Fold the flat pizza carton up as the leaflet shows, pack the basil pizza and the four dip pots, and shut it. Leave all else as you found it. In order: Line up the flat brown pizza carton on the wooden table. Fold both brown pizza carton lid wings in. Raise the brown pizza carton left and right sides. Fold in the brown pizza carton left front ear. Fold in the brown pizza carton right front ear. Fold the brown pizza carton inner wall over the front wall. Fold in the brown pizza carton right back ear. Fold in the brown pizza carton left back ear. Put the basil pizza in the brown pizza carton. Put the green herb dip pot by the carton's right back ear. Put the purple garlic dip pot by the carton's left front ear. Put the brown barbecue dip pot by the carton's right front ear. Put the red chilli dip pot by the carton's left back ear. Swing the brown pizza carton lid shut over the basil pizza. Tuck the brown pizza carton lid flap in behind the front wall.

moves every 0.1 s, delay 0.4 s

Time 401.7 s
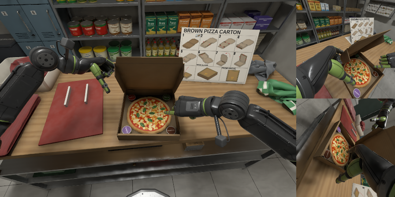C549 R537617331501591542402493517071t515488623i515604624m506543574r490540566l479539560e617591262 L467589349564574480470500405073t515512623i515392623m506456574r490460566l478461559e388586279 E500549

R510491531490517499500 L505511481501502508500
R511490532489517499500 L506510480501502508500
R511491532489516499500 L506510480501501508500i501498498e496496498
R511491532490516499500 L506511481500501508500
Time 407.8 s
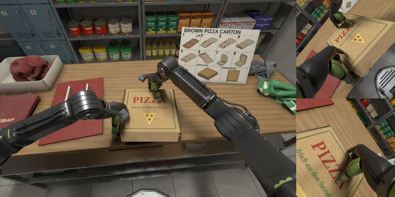C549 R508630372508599485459517590072t515487623i515604624m506543574r490540566l479539560e565591302 L473622321504599485467487406072t515512623i515394624m506456574r490460566l478461559e393591280 E500549

L554501494518496499500e551519517
Rt500501500 L540507495515497498500
L523513496512498498500
L510518497509499498500
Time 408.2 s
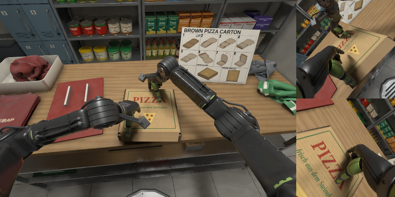C549 R508630372508599485459517590071t516488623i515604624m506543574r490540566l479539560e565591302 L490618320505600506471507405072t515512623i515394624m506456574r490460566l478461559e409597288 E500549

Rt499500500 L502518499507500498500
L499515501506500499500
L499512503505500499500
L499509503
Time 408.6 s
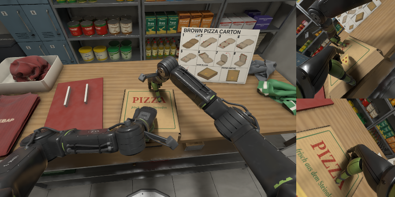C549 R507630372507599485459517590071t516488623i515604624m506543574r490540566l479539560e565591302 L502624320507597524475525407072t515513623i515394624m506456574r490460566l478461559e419604289 E500549

L499507501502500500500t501497501
hold
Lt501495502
L498504500t501494502
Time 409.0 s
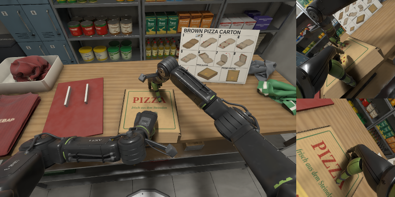C549 R508630372507599485459517590071t515488623i515604624m506543574r490540566l479539560e565592302 L503627321509595530475531408075t514515622i515394624m506456574r490460566l478461559e417606287 E500549

L499498499500500500500
L499490496499500501500t501494502
L500486493499500501500e503495507
L500487490498500501500
